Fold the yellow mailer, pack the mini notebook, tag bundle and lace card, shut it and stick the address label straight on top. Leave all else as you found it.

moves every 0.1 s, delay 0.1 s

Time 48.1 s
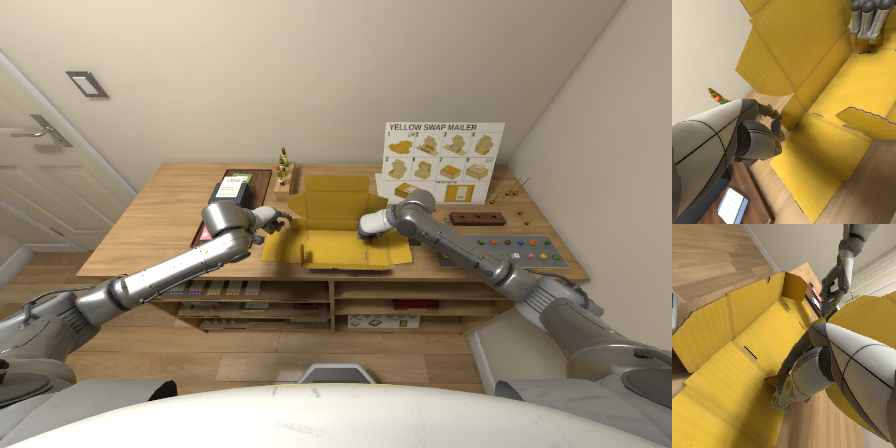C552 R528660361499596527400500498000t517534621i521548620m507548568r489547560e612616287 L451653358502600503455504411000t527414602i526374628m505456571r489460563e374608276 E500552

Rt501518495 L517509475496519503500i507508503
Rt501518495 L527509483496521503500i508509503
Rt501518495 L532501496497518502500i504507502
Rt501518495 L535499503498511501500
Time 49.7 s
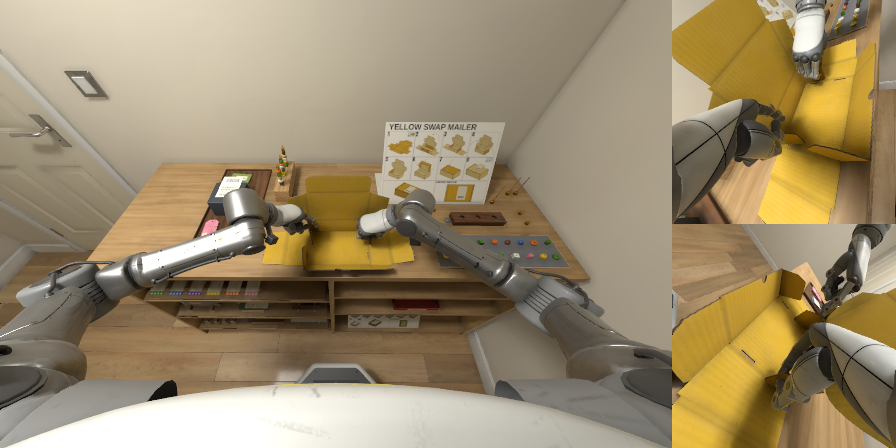C552 R528660360499596527400500498000t517534621i521548620m507548568r489547560e612616286 L469646353499600501428500431000t527414602i531379630m505456571r489460563e378604288 E500552

Rt501517495 L486489498499514499500i500502501
Rt501517495 L493493499
Rt501517495
Rt501517495
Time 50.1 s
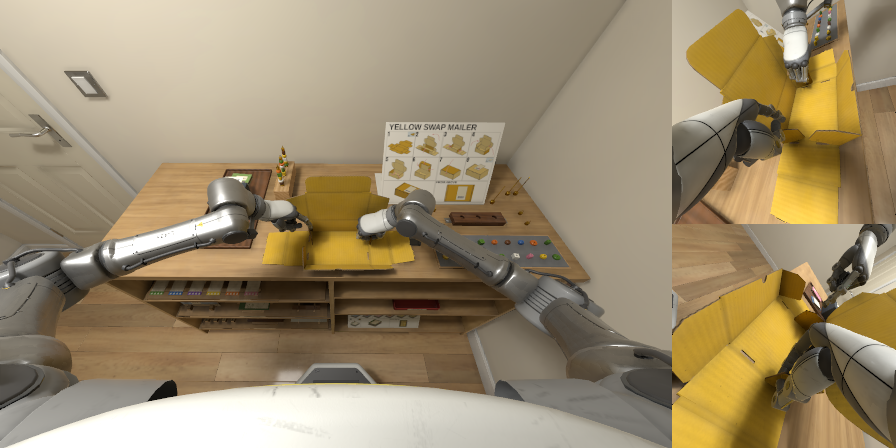C552 R528660360499596527400500498000t517534621i521548620m507548568r489547560e612616286 L465642352500600500418500443000t527414602i531381631m505456571r489460563e371593289 E500552

Rt501517495
Rt501517495 Lt500502502
Rt501517495 L500500499500501500500t497512513i498501501m500502508r500501504
Rt501517495 Lt490542531i496504502m500492538r500502527
Rt501517495 Lt485571532i495505503m500461559r499477558
Rt501517495 Lt487572519i496505503m501439552r499438561
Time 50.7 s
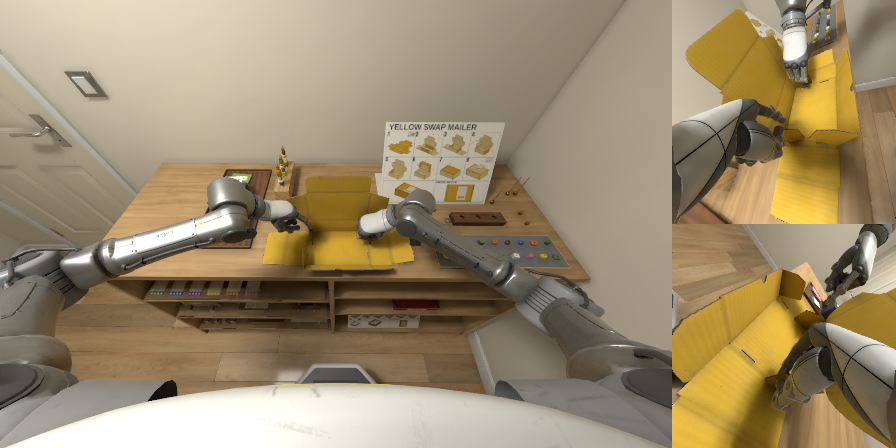C552 R528660360499596527400500498000t517534621i521548620m507548568r489547560e612616286 L465642352500600500418500443000t524428617i529383632m505459583r489463572e371593289 E500552

Rt501517495 Lt491553502m501447525r500428537
Rt501517495 Lt496530496m501472505r501450508
Rt501517495 Lm501484500
Rt501517495 Lm500490500r500494499
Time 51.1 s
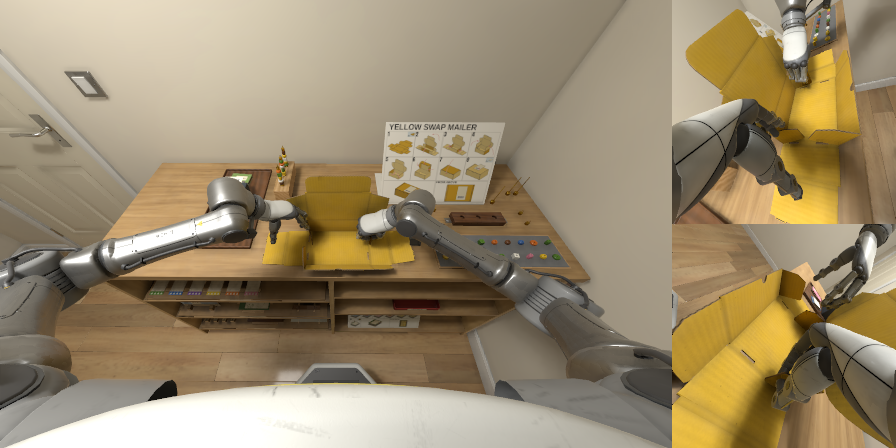C552 R528660360499596527400500498000t517534621i521548620m507548568r489547560e612616286 L465642352500600500418500443098t509507634i525389635m506396635r489390632e371593289 E500552

Rt501517495 L501499499m500496500r500501500
Rt501517495 L504499496502495499500t500499500i499500500r500501500
Rt501517495 L507498491505487498500i500501500
Rt501517495 L509498488507483497500m500501500
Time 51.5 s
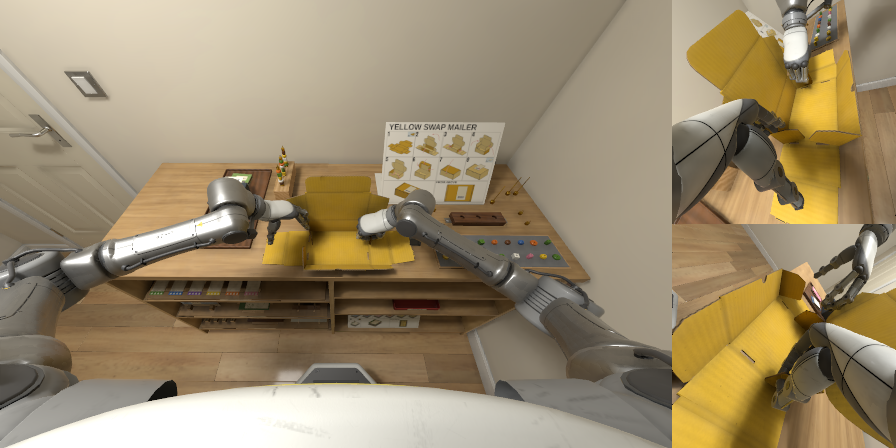C552 R528660360499596527400500498000t517534621i521548620m507548568r489547560e612616286 L466642351501600502421502439103t509509633i525390635m507389635r489389631e372597286 E500552

Rt501517495 L511497487508482497500
Rt501517495 L511497488509482497500
Rt501517495 L511497488509482497500
Rt501517495 L510498488508482496500
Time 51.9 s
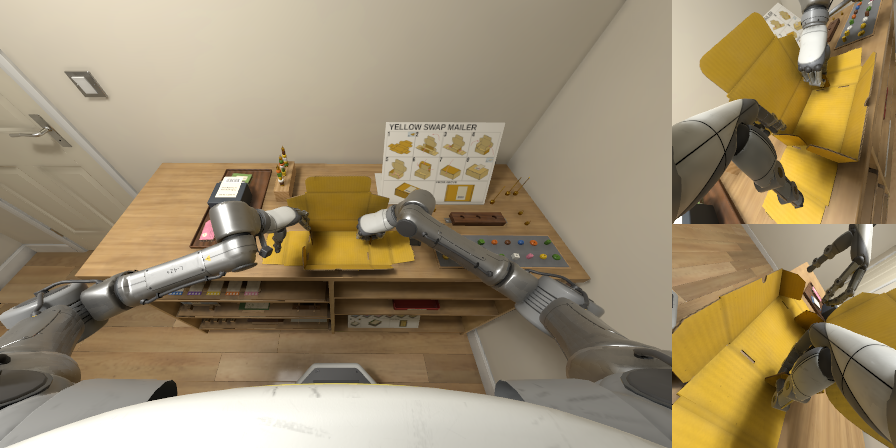C552 R528660360499596527400500498000t517534621i521548620m507548568r489547560e612616286 L470641347504599514439514422100t509508633i525395637m507390635r489389631e379613276 E500552

Rt501517495 L511497488508482496500
Rt501517495 L511497487508482497500
Rt501517495 L511498487508482497500
Rt501517495 L511499488508482497500
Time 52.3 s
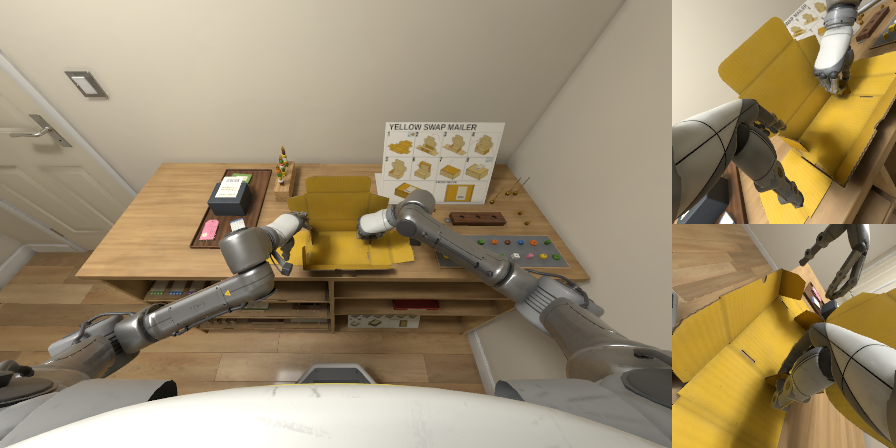C552 R528660360499596527400500498000t517534621i521548620m507548568r489547560e612616286 L474640343505596526463526411100t509508633i525395637m507390635r489389631e391628266 E500552

Rt501517495 L512498488508482497500
Rt501517495 L512498488508482497500e537524482
Rt501517495 L511499488508482497500e535520483
Rt501517495 L510506490507484497500
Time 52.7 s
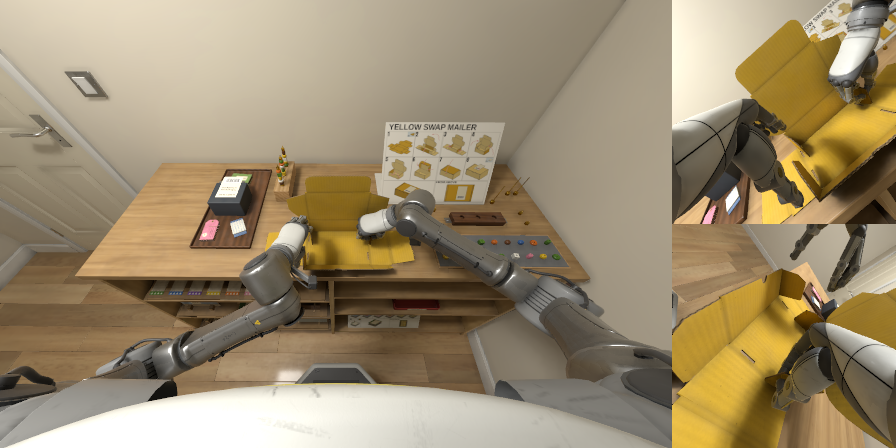C552 R528660361499596527400500498000t517534621i521548620m507548568r489547560e612616287 L479638338501592538489538408100t509508633i525395637m507390635r489389631e406639257 E500552

Rt501517495 L509514491506486498500
Rt501517495i503485489 L506523496504491499500
Rt501517495 L503531504
Rt501517495 L499524514494499499500e501499508
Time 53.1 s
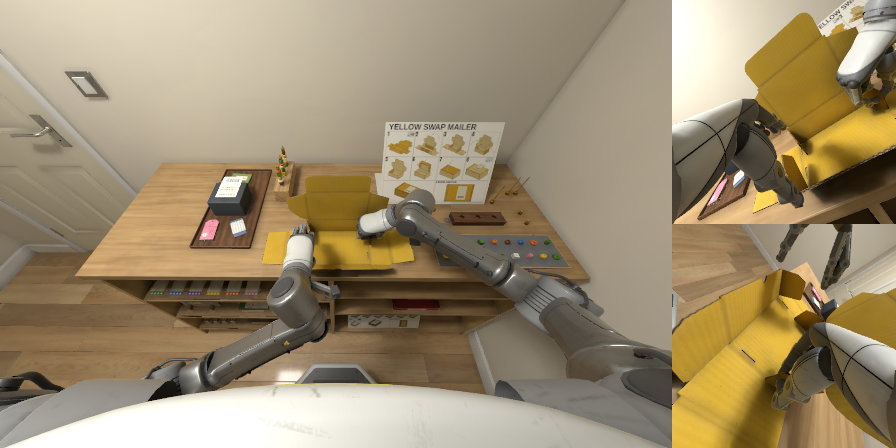C552 R528660361499596527400499498000t517534621i521548620m507548568r489547560e612616287 L482645336497589545506545411100t509508633i525395637m507390635r489389631e413642250 E500552

Rt501517495 L498508521487499499500e509499526
Rt501517495 L499497522485499499500e514498532
Rt501517495 L500495519487499499500t500499501
Rt501517495 L499496516489499499500
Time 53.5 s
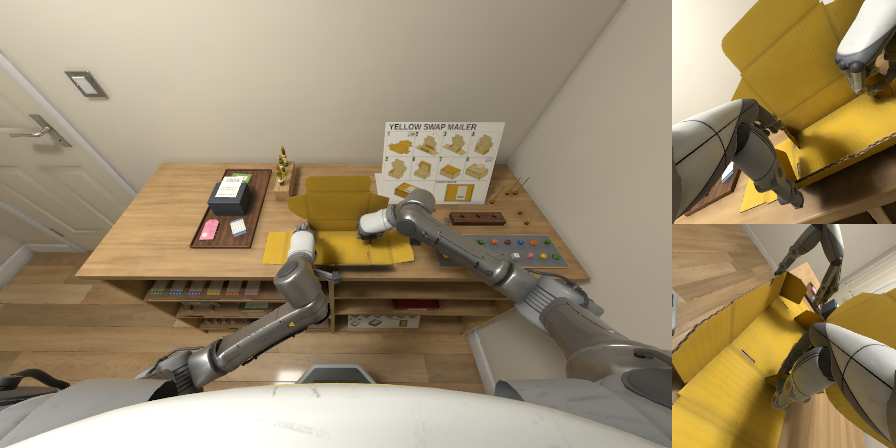C552 R528660360499596527400500498000t517534621i521548620m507548568r489547560e612616286 L481650344497596529508529405101t509509633i525395637m507390635r489389631e418642260 E500552

Rt501517495 L499497515491499499500
Rt501517495 L499499511493499499500t500498501
Rt501517495 L499502506495499500500
Rt501517495 L500504501497500500500t500497501
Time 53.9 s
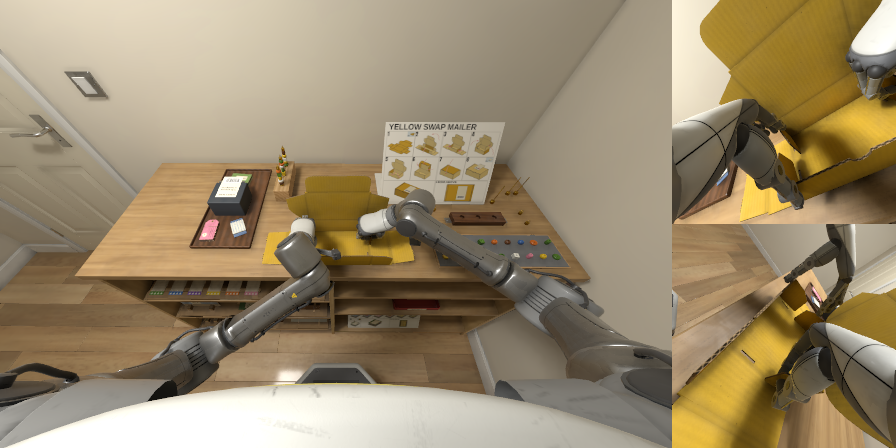C552 R528660360499596527400500498000t517534621i521548620m507548568r489547560e612616286 L481649349498598517509517402101t509509633i525395637m507390635r489389631e421641266 E500552

Rt501517495 L500506500t500496501m500501500r500502500
Rt501517495 L499508500t500490502i500499500m500503501r500505500
Rt501517495 L499509500t500485503i500502501m500505502
Rt501517495 L499509500t499491502i500501500m500504502
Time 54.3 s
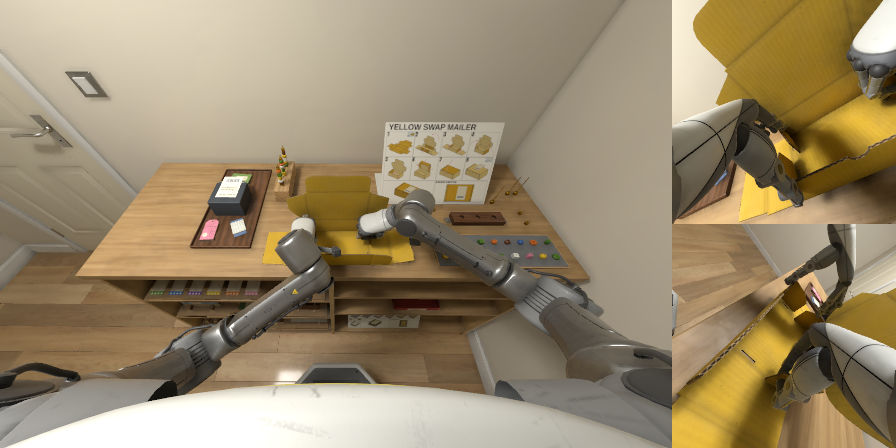C552 R528660361499596527400500498000t517534621i521548620m507548568r489547560e612616287 L481650350498599516509517402097t509506634i525395637m507390634r489391631e422641267 E500552

Rt501517495 Lt499496501m500505502r500503500
Rt501517495 Lt499499500i500497499m500505501
Rt501517495 Lt499500500i500496499m500504501
Rt501515496i503486490 Lt499501499i500496499
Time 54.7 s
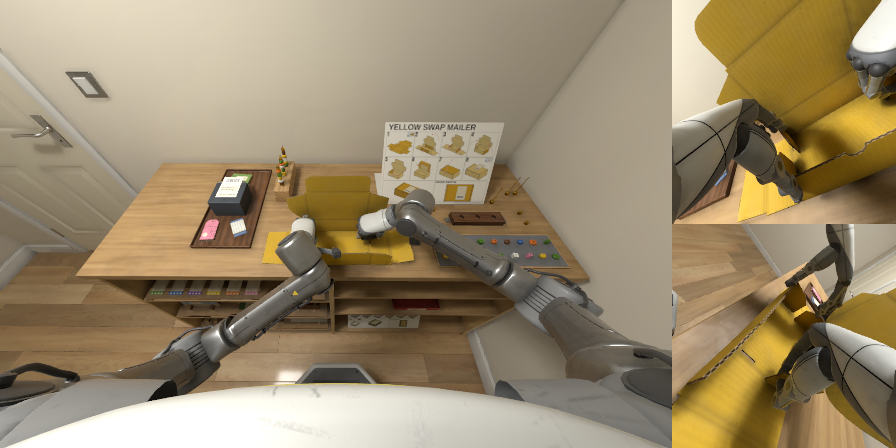C552 R528660361499596527400499498000t517534621i521548620m507548568r489547560e612616287 L481650350498598518509518402095t510503635i525395637m507390634r489396631e421641266 E500552

R500503499t500507499i501493496 L499508500t499502500m500503502
R500500500t500499500i500500501
L499509499m500504502r500501500
R499500500t500499500i500501500
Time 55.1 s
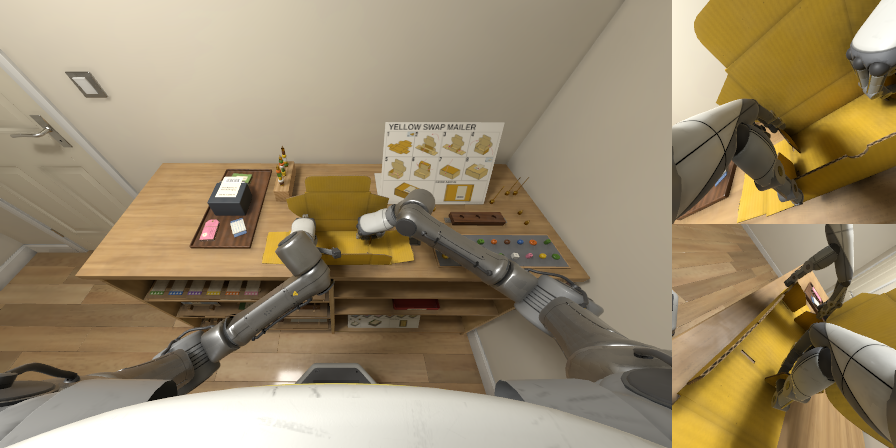C552 R528660361499596527400500498000t517533621i521548621m507548568r489547560e612616287 L481650350498598518509518402100t509506634i525392636m507390633r489396631e421641266 E500552

Rt500499500i500501500
Rt500498500i500502500
R502485499t499494500i499507501m500500502r500499502 Lm499504502
R505464497t498490501i497515502m500499506r500498505
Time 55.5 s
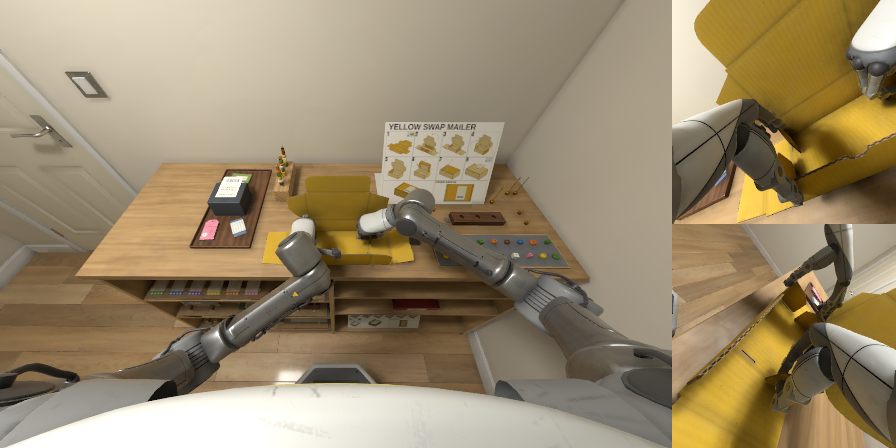C552 R528658361499596527400500498004t516530621i521552621m507548568r489547561e613615287 L481650350498598518509519402100t509507634i525392636m507390633r489397631e421641266 E500552

R515457492497501499500t498488502i497521502m500500506r500499506
R527464486493502500500i497518502m500501505r500499506
R537475481490503500500t500497500m499501504r500499505e529480488
R542484478488504500500m499499505r500498504
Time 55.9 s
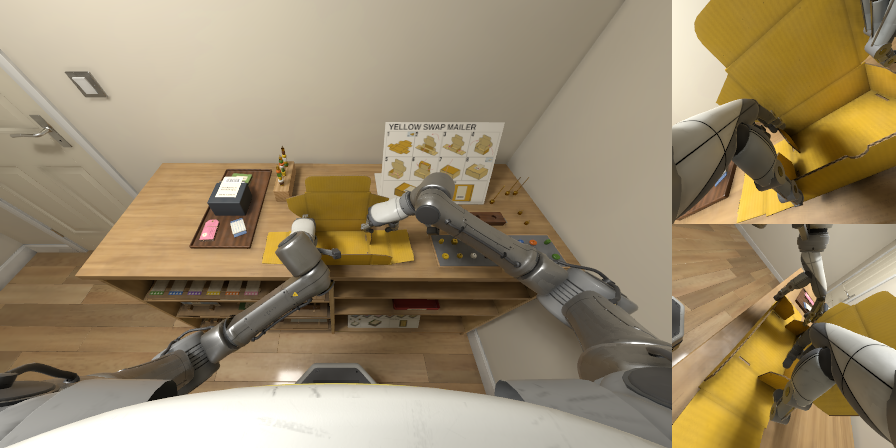C552 R539643355500598520400500501026t514519623i517574624m507549576r489545568e623607286 L481650350498598518509519402100t509507634i525392636m506390633r489397631e421641266 E500552

R542493473488505500500t500502500i500501500r500499503
R539499468489504500500t500502500m500500502
R534504464490503500500t500503500m500500501r500500501 Lt500499500
R529507465492503500500m500500501
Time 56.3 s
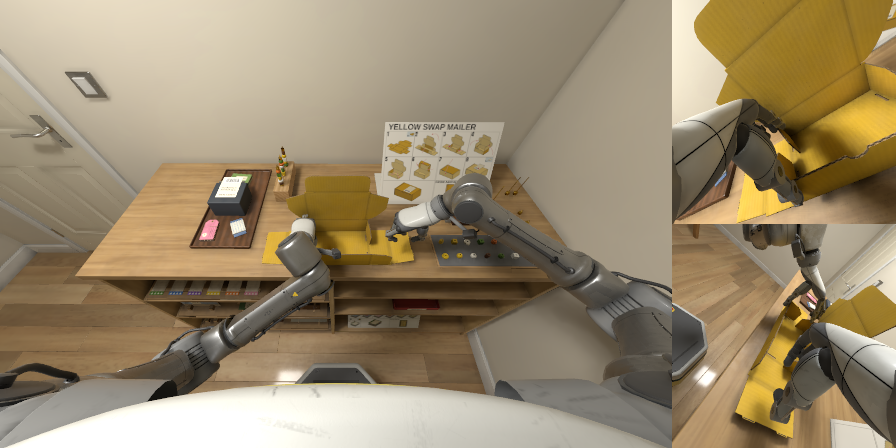C552 R555642342500600505400500507024t515521623i517575624m506548579r489544571e635600274 L481650350498598518509519402100t509507634i525392636m506390633r489397631e421641266 E500552

R519507475495502500500t501503500
R507503489t501503500
Rt501503500 Lm500504502
Rt501503500
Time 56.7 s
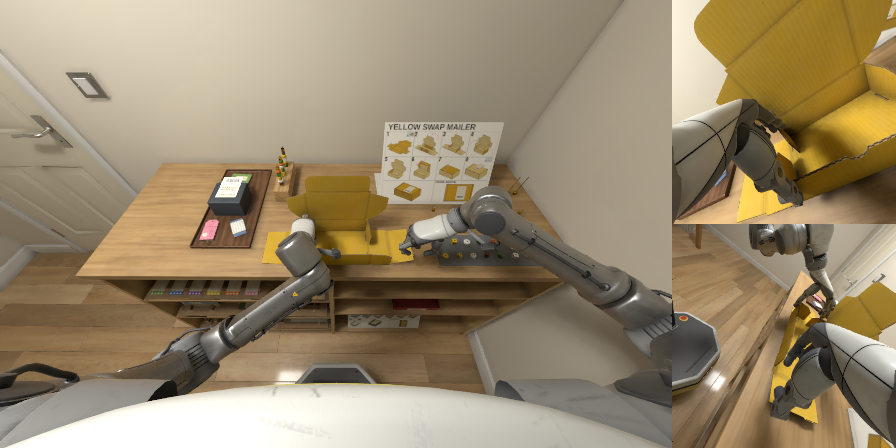C552 R560644335500600501400500509020t515524622i517575624m506547580r489544571e639598268 L481650350498598518509519402101t509507633i525392636m506389633r489397631e421641266 E500552

R499500500
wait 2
R499500499
hold
R499500500
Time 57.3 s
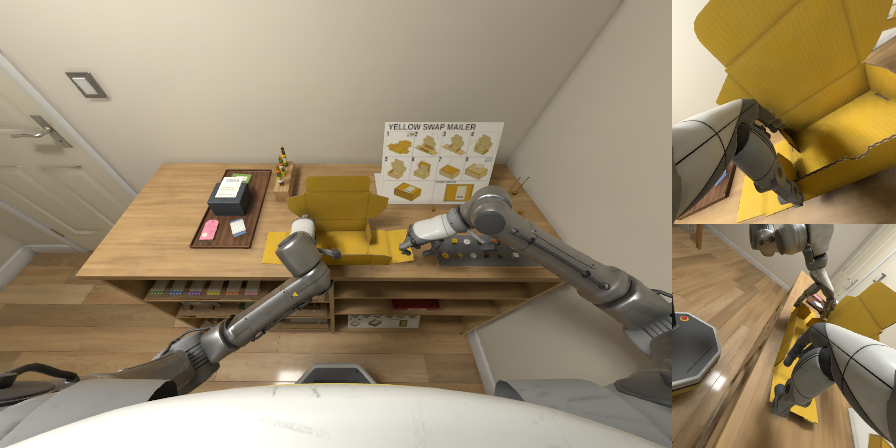C552 R560644335500600500400500508018t516526622i517575624m506547580r489544571e639598268 L481650350498598518509519402101t509507633i525392636m507390633r489397631e421641266 E500552

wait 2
Rt500501500i500502500
Rt501508503i500510503m500498508r500499503
Rt506538502i500542503m498516540r499502525
Rt511563489i504562492m497567554r496537555
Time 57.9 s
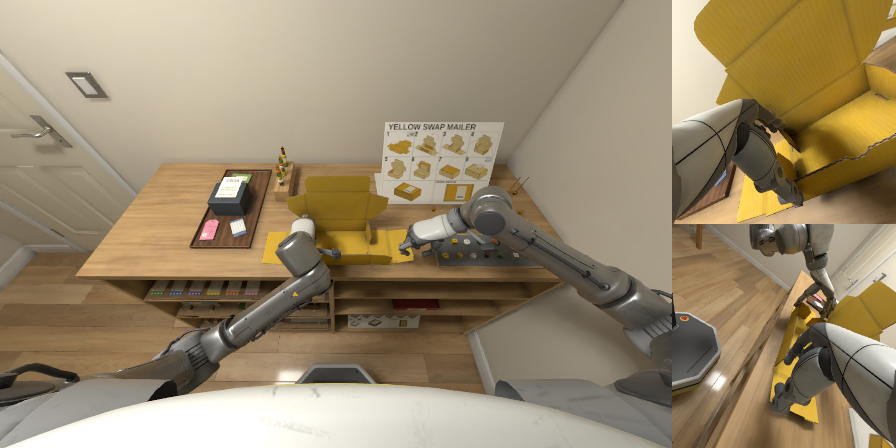C552 R560644335500600500400500508014t517538626i517591628m506547595r489542579e639598268 L481650350498598518509519402101t509507633i525392636m507389633r489397631e421641266 E500552

Rt512562480i508559481m498613520r492595542
Rt509543476i509536479m500594491r493604508
Rt505519484i508516487m502547478r496568481
Rt502506494i504503497m501512490r500522485
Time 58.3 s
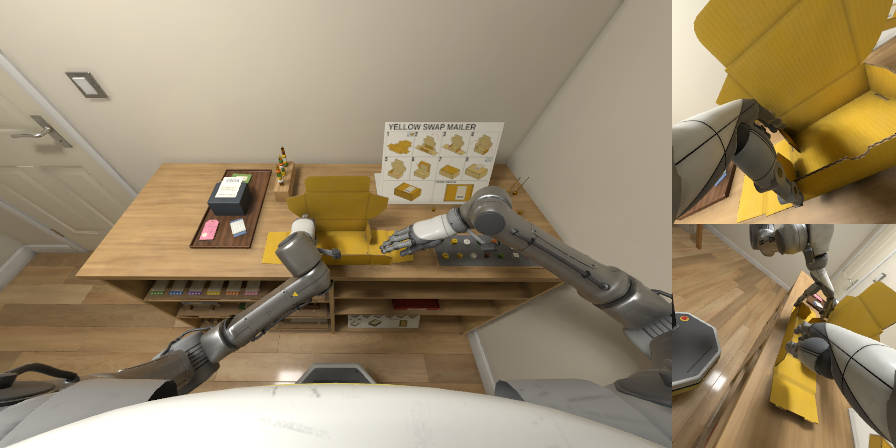C552 R560644335500600500400500508037t529600607i525651609m504656619r481641619e639598268 L481650350498598518509519402101t509507633i525392636m507390633r489397631e421641266 E500552

Rt500498501i503494506m500491507r500504496
Rt499494502i502482515m500434522r502465518
Rt498490500i503478517m501390491r506408507
Rt498485498i502476516m501404445r508395460
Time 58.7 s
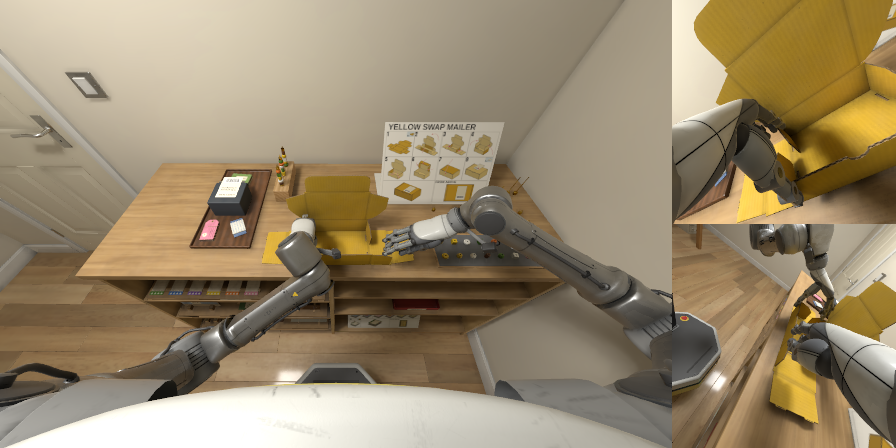C552 R560644335500600500400500508000t529598604i530636621m504589634r484606630e639598268 L481650350498598518509519402101t509507633i525392636m507390633r489397631e421641266 E500552

Rt498487501m502453439r505434434
Rt499493500i500490505
Rt500498499m500500492
Rt500499499r500501495
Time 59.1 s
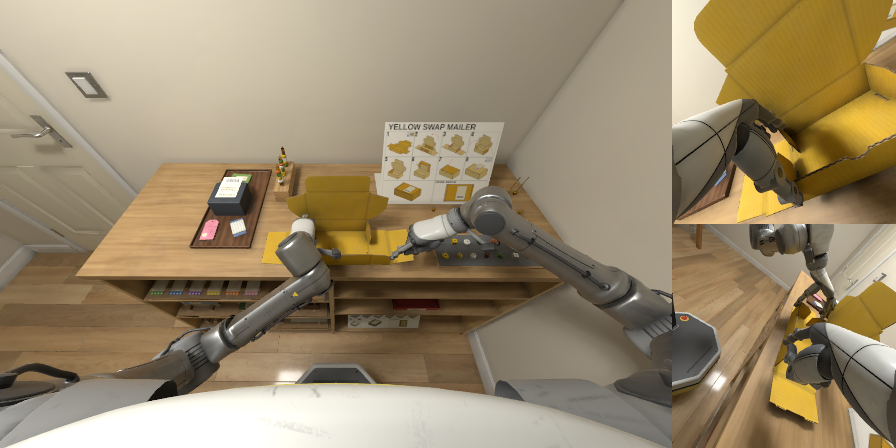C552 R560644335500600500400500508000t527587602i531619631m506543576r489540565e639598268 L481650350498598518509519402101t509507633i525392636m507389633r489397631e421641266 E500552

R499504500
R499518500m500500497
R499532500t500499500
R499537499
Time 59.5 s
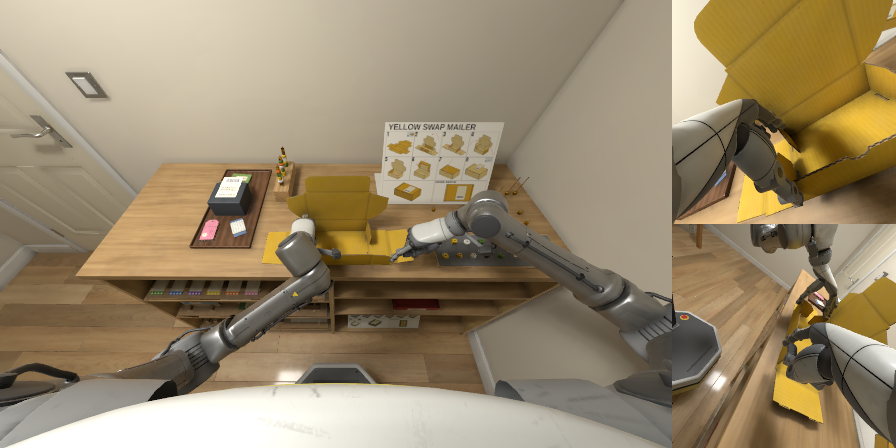C552 R560651335500600500400500509000t527586602i531619631m505543574r489541563e637601266 L481650350498598518509519402101t509507633i525392636m507389633r489397631e421641266 E500552

R499532503m500500497
R502518515
R502504526
R498498530m500500497
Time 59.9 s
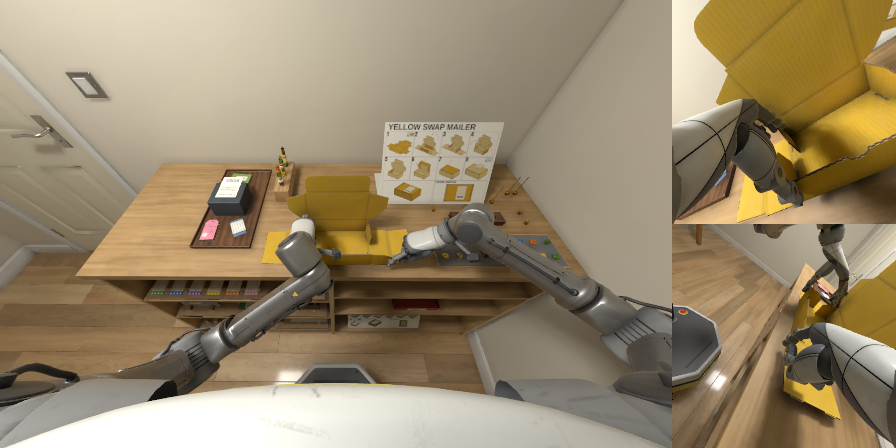C552 R561660341500600500400500508000t527585602i531619631m505544573r489541563e633605269 L481651350498598518509519402101t509507633i525392636m507389633r489397631e421641266 E500552

R491498529
R484498526500500500500
R478498523i499500500m501500498
R471498517
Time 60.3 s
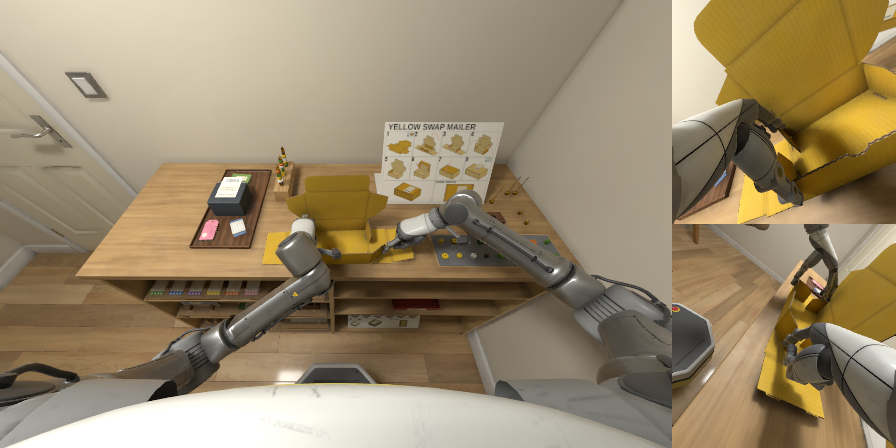C552 R557660350500600500400500508000t527585602i532618631m505544571r489541563e629606277 L481650350498598519509519402101t509507633i525392636m507389633r489397631e421641266 E500552

R465499510i499501500
R462499500
R464500490i499502499
R469500482e488514497
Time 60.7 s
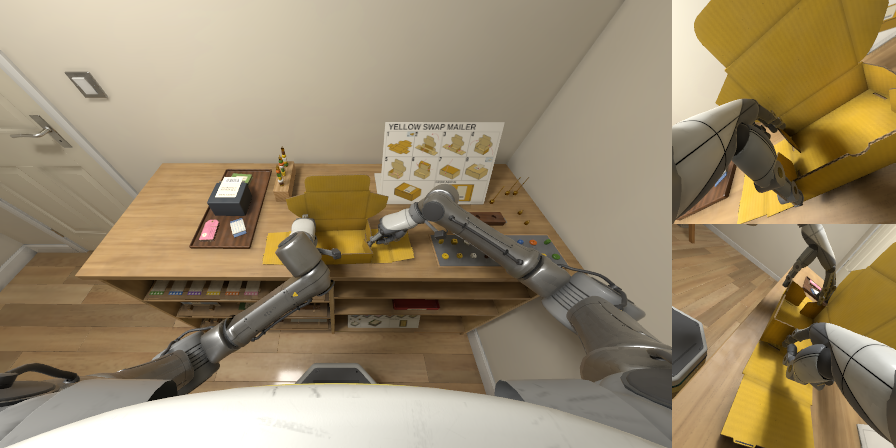C552 R541660352500600500400500508000t527585602i530617632m506544571r489541563e620610285 L481650350498598519509519402100t509507633i525392636m507389633r489397631e421641266 E500552

R476500478500500500500i500503499e492513493
R485500479
R491500483
R496500490i501501500
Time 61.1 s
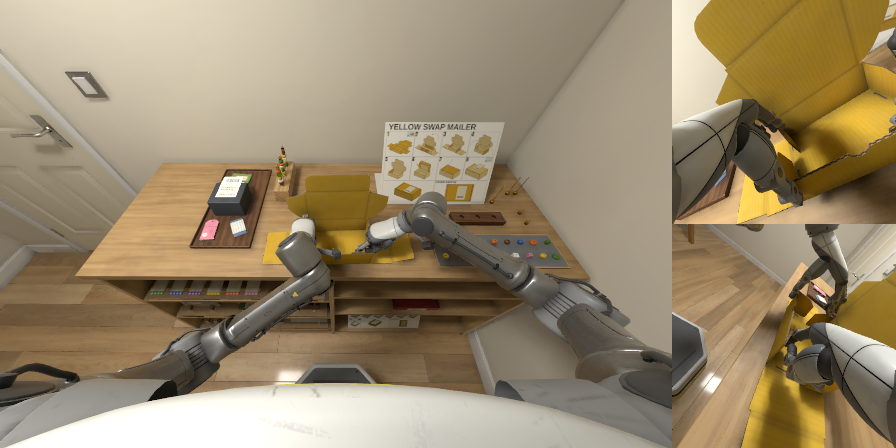C552 R534660345500600500400500508000t527585602i530619631m506544571r489541563e618614283 L481650350498598518509519402101t509507633i525392636m507389633r489397631e421641266 E500552

R500495499i502501499
R505477509
R511462514500502500500i503500500
R519464509500508500500
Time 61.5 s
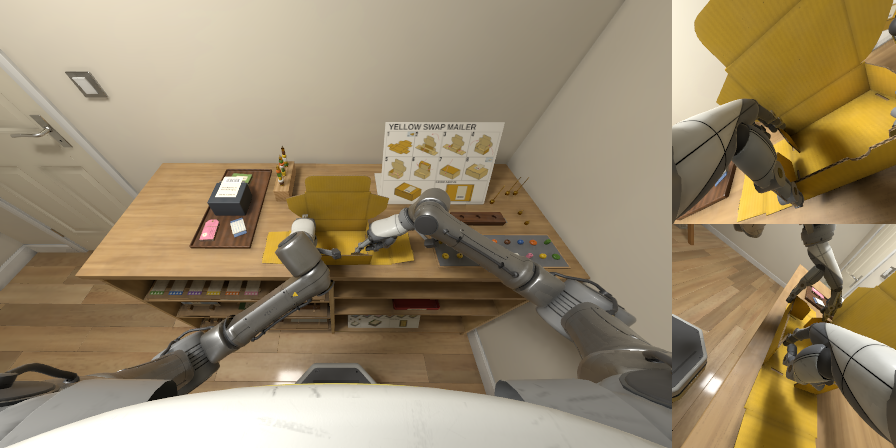C552 R535653346500600500400500509000t527585602i531620630m506544571r489541563e619612283 L481650350498598518509519402102t509508633i525392636m507389633r489397631e421641266 E500552

R523475503500513500500i501499500
R520488501500516500500i499499500
R514496501499517500500i499499500
R511500502499517500500
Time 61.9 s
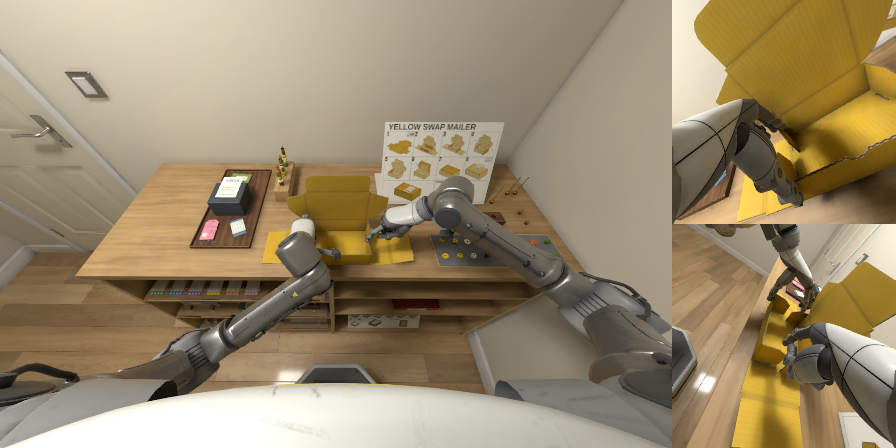C552 R544644348500600500405500531000t527585602i532619631m506544571r489541563e626608279 L481650350498598518509519402101t509508633i525392636m507389633r489397631e421641266 E500552

R511501502500517499500
R511501502500517499500
R510502502500517499500
R509502502501517500500e495514484
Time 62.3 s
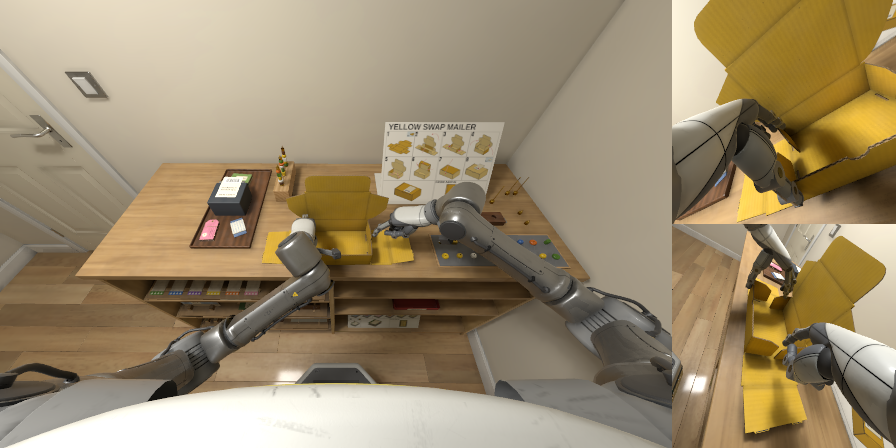C552 R550645349500600499416500554000t527585602i531619631m506544571r489541563e627611272 L481650350498598518509519402101t509508633i525392636m507389633r489397631e421641266 E500552

R507504501501517500500
R502507500500517499500
R497512500500516499500
R493523499500510499500
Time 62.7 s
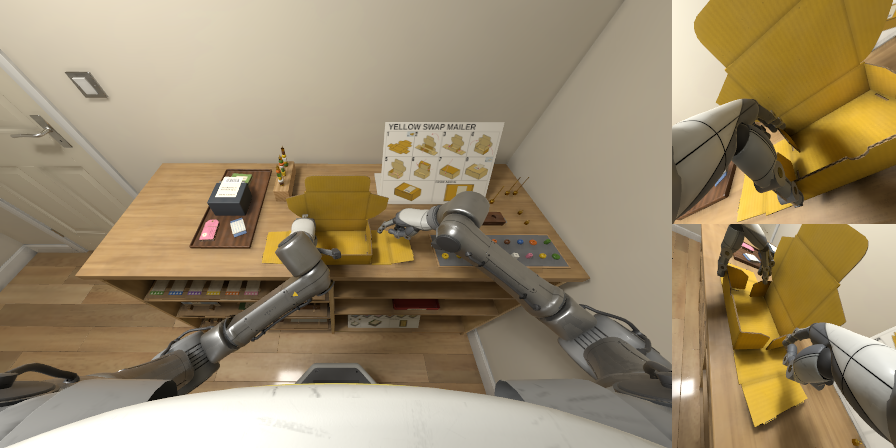C552 R551648349500600500432500573000t527585602i531619631m506544571r489541563e623618266 L481650350498598518509519402101t509508633i525392636m507389633r489397631e421641266 E500552

R490528498
R484518500501497500500
R478506503501494500500
R471500507500495500500
